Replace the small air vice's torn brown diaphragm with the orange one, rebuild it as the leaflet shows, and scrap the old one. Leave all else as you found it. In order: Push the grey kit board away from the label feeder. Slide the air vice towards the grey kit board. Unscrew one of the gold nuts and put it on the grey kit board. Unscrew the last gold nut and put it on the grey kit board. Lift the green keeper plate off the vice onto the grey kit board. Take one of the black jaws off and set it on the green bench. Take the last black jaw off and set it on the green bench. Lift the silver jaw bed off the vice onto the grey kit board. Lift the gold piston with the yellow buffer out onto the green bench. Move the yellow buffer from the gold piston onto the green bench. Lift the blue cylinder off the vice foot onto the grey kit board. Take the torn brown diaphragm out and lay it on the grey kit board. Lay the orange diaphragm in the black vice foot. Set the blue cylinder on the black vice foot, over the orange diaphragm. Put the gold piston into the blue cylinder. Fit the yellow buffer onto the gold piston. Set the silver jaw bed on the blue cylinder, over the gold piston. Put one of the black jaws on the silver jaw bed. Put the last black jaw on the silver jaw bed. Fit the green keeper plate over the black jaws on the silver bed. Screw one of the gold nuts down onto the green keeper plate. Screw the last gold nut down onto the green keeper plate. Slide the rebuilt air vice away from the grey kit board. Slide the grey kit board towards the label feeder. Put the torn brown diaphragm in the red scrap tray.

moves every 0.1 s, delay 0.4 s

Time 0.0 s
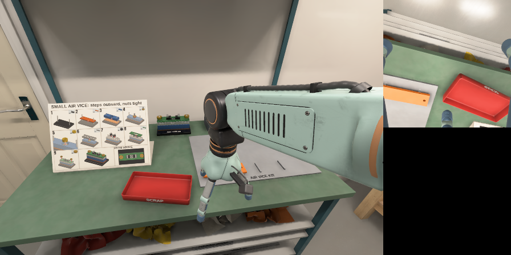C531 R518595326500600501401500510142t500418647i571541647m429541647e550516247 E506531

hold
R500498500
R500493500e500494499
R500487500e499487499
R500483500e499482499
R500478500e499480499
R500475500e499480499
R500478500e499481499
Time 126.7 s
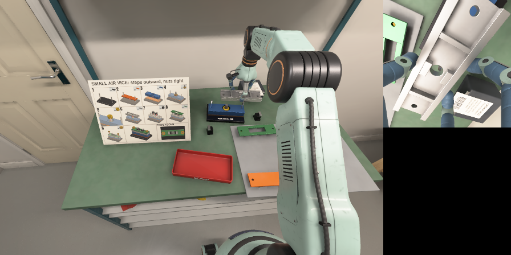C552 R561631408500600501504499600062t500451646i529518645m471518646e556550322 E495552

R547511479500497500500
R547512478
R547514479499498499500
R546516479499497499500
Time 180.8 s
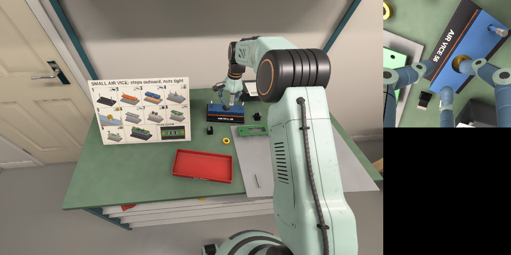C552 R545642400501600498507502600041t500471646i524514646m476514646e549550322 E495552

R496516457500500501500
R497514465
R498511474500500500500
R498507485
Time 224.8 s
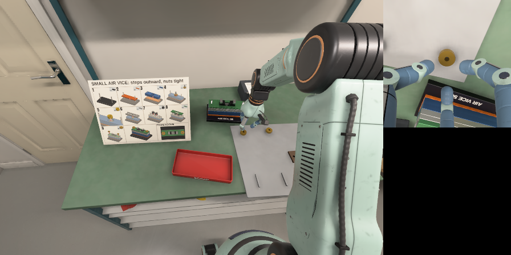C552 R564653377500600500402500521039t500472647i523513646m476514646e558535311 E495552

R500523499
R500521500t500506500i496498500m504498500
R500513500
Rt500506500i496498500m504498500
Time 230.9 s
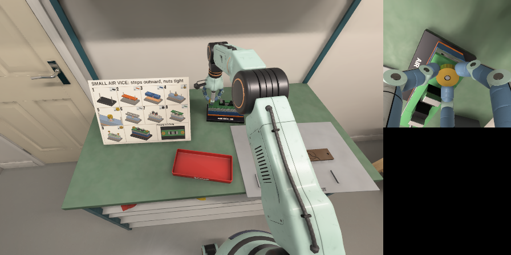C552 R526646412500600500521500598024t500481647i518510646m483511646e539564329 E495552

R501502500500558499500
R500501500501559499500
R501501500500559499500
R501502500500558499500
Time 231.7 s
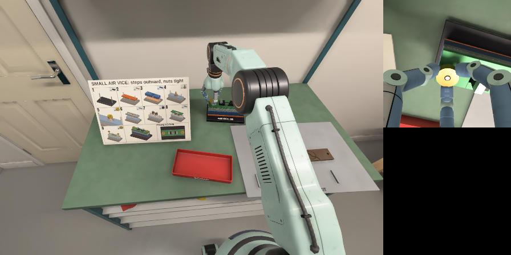C552 R526646412500600500591500457024t500481647i517510646m482510646e539565329 E495552

R500501500500477500500t500497500i502501500m497501500
R500500500500453500500t500496500i503502500m496502500
R500499500500443500500
R500498500500441501500m499501500
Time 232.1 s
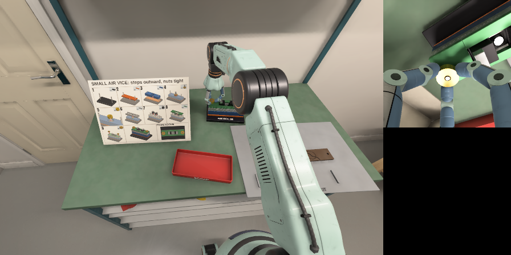C552 R526647412500600500539500408025t500481647i518510646m482511646e539565329 E495552

R500498500500441501500t500498500
R500498500500441500500
R500499500500441500500
R500499500499442501500
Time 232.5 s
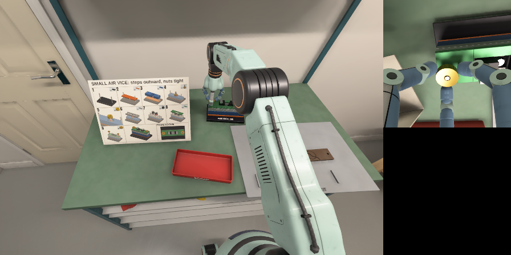C552 R526646412500600500583500444032t500476647i521512646m478512646e539564329 E495552

R501499500499441501500
R500500500500441501500
R500500500500441501500
R500500500500442500500
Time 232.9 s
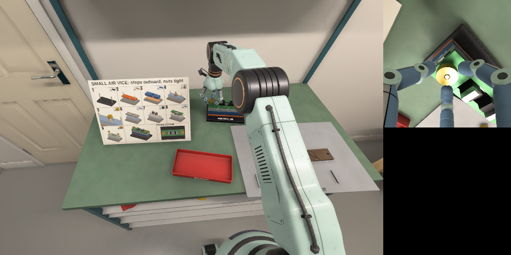C552 R526646412500600500595500530034t500474647i521513646m478512646e539564328 E495552

R500500500500442500500
R500500500500441501500
R500500500500441501500
R500500500500442500500
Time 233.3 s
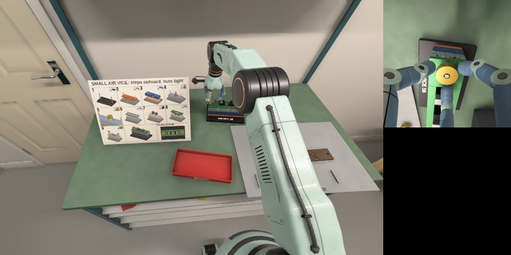C552 R526645412500600500535500594034t500474647i521513646m478512646e539564329 E495552

R500499500500442500500
R500499500499442500500
R500500500500441500500
R499501500500441501500
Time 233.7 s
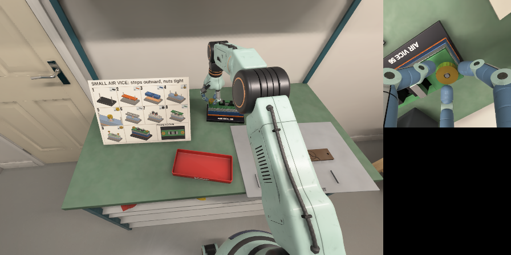C552 R526646412500600500449500586034t500474647i521513646m478512646e539564328 E495552

R500500500500442501500
R500501500500442500500
R500502500500442500500
R500502500500441500500t500506499i497498500m504498500
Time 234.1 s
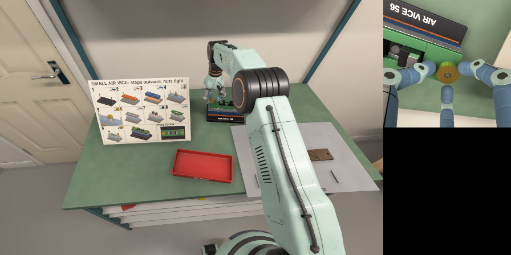C552 R526645412500600500401500514034t500474647i521513646m478512646e539564328 E495552

R500501500500441501500
R500501500500445501500t500505500i497498500m504498500
R500501500500466500500t500499500i499499500m504498500
Rt500502499i498498499m503499498
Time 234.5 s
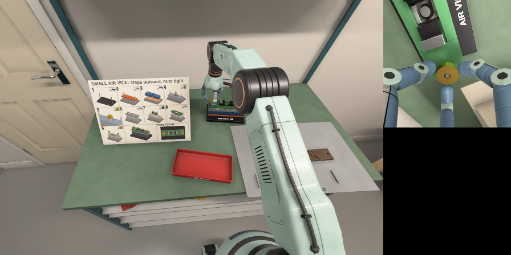C552 R526646412500600500427500432034t500474647i521513646m478512646e539564329 E495552

Rt500505497i494496497m507496496
R501500500500500500500t500509497i490494495m510494495
Rt500507497i491495496m509495496
Rt500504498i494496497m507497497
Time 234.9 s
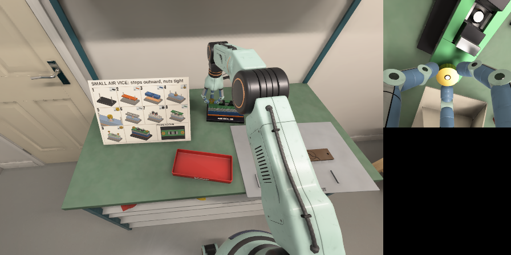C552 R526646412500600500492500400027t500479647i519511646m481511647e539564329 E495552

R500500500500504500500
R500500500500525500500
R500500500500547500500i494497498
R500500500500557499500
R500500500500559499500t500506498i491497497m508495497
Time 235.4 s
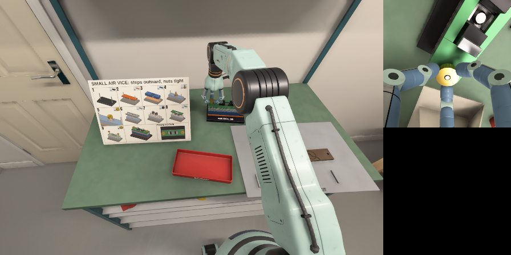C552 R526646412500600500493500400025t500480646i518511646m482510646e539564329 E495552

R500500500500559499500t500507498i490496496m509494496
R500500500500558500500i489496496
R500500500500558500500t500507497
R500500500500559499500
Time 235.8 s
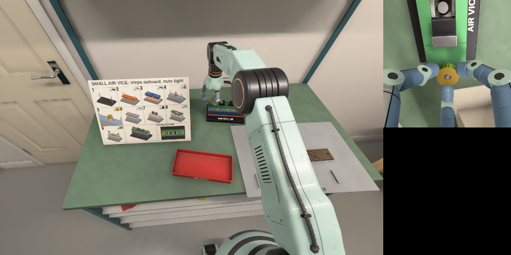C552 R526646412500600500430500429025t500480646i519510646m483510646e539565329 E495552

R500500500500559499500
R500500500500558499500
R500500500500558500500
R500500500501559500500
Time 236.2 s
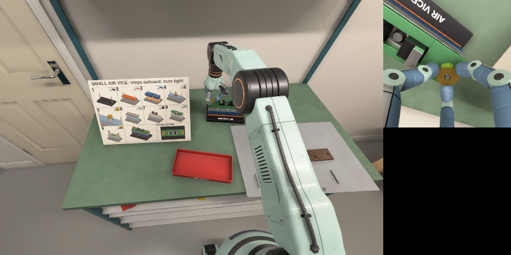C552 R526646412500600500401500510025t500480646i518510646m483510646e539565329 E495552

R500500500500558499500
R500500500500559499500
R500500500500559499500
R500500500500558500500
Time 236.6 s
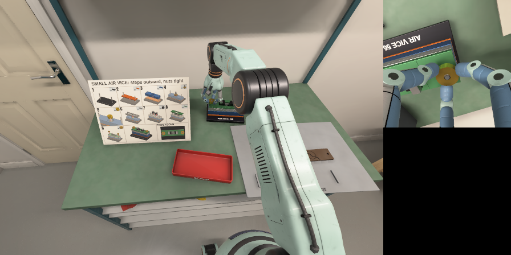C552 R526646412500600500446500584024t500480646i518510646m483509646e539565329 E495552

R500500500500558500500
R500500500500559499500
R500500501500559499500
R500500500501559499500
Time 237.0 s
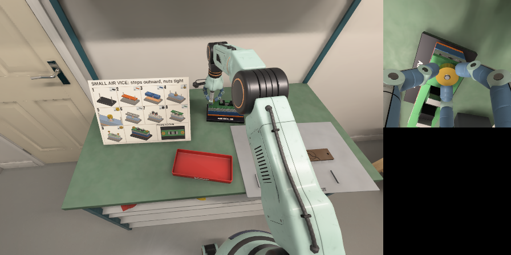C552 R526646412500600500532500595025t500480646i518510646m482509646e539565329 E495552

R500500500501559499500
R500500500500559500500
R500500500500558500500
R500500500500559499500
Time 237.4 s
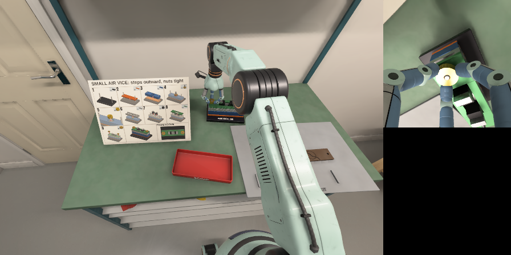C552 R526647412500600500594500534024t500480646i517510646m482509646e539565329 E495552

R500500500500558499500
R500500500500555499500t500506498i493496497m508497497
R500500500500534500500t500502499i498499499m503499499
R500500500500507500500t500499500i501501500m499500500
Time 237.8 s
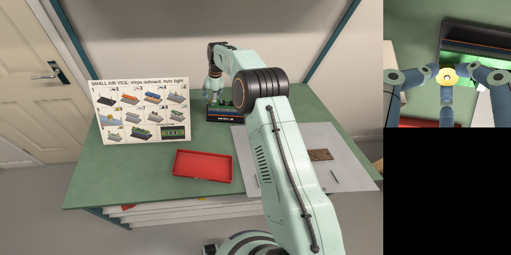C552 R526647412500600500586500448024t500480646i517511646m482509646e539564329 E495552

R500499500500477500500t500497500i502502500m497501500
R500499500500454500500t500497500
R500498500500443501500
R500498500500441501500
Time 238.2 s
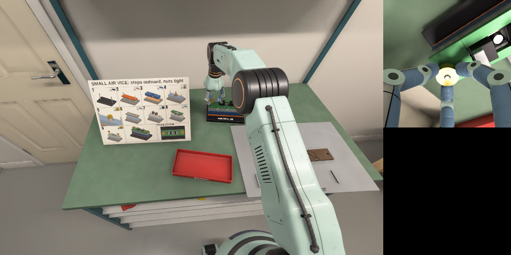C552 R526647412500600500539500408026t500479646i518511646m482510646e539564329 E495552

R501498500500442501500i501500500m499501500
R500499500500441500500t500499500i502500500
R500499500500442500500m499501500
R500500500500442501500m499501500
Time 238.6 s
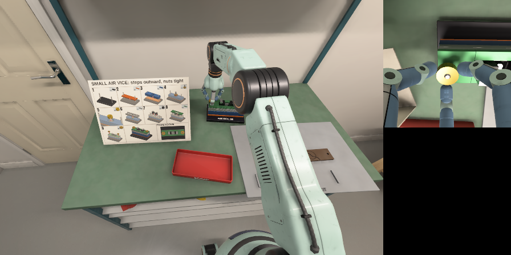C552 R526646412500600500589500454031t500476646i520512646m479511646e539564329 E495552

R500500500499442501500
R500500500500442500500
R500500501500441501500
R500499500500441501500
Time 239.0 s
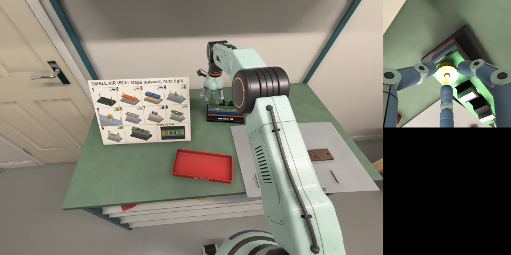C552 R526645412500600500591500541033t500475646i522512646m478512646e539564328 E495552

R500500500500441500500
R500500500500442500500
R500500500499442500500
R500500500499442500500
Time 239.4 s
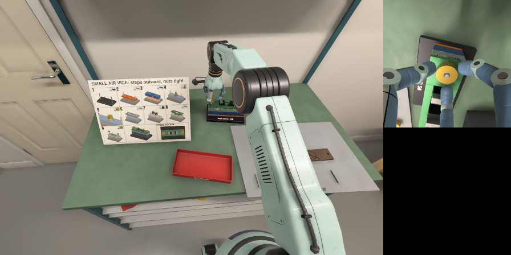C552 R526645412500600500525500597034t500475646i522512646m478512646e539564328 E495552

R500500500500442501500
R500500500500441501500
R500500500500441500500
R500501500500441500500
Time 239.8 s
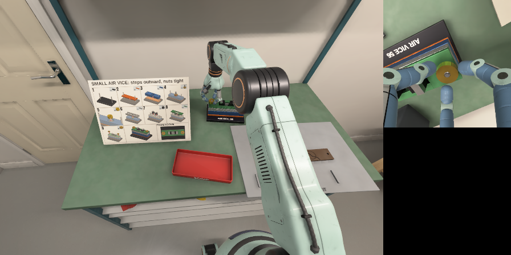C552 R526645412500600500440500580034t500475646i522512646m478512646e539564328 E495552

R500501500500441501500
R500501500500442501500
R500502500500442500500
R500502500500441500500t500504500i496498500m504498500
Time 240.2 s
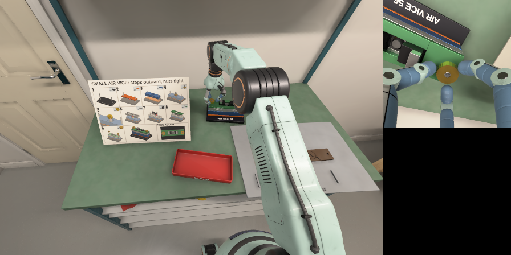C552 R526645412500600500400500503034t500475646i522512646m478512646e539564328 E495552

R500502500500441500500
R500501500500446500500m504498500
R500501500500466500500t500504500i499499500m502499500
Rt500501500i498499499m503499499
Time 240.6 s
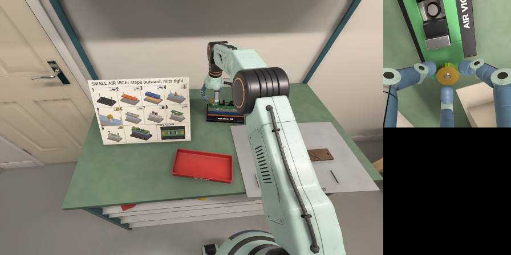C552 R526646412500600500435500424034t500475646i522512646m478512646e539564329 E495552

Rt500503498i494496497m507497497
R500500500500500500500t500506497i490494495m511494495
Rt500507497i490494495m511494495
hold
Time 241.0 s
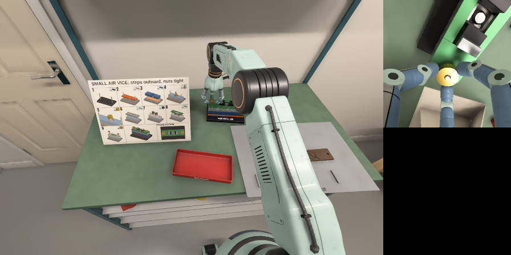C552 R526647412500600500493500400027t500480646i519511647m481511647e539564329 E495552

R500500500500504500500
R500500500500525500500
R500500500500547500500
R500500500500557500500
R500500500500559499500
R500500500500559499500
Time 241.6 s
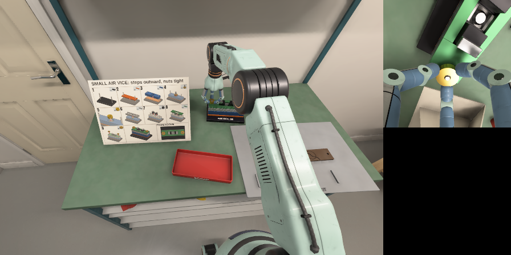C552 R526647412500600500491500400025t500480645i518510646m482510646e539564329 E495552

R500500500500558500500
R500500500500558500500
R500500500500558499500i489497496m509494496
R500500500500559499500
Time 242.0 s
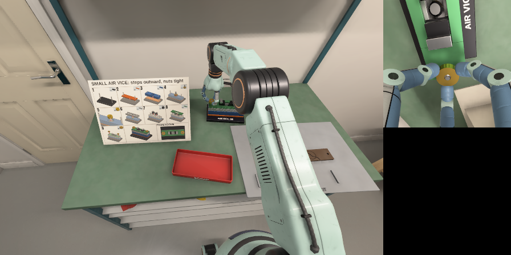C552 R526647412500600500422500437024t500480646i518510646m483510646e539565329 E495552

R500500500500559500500
R500500500500558500500
R500500500500559499500
R500500500500558499500
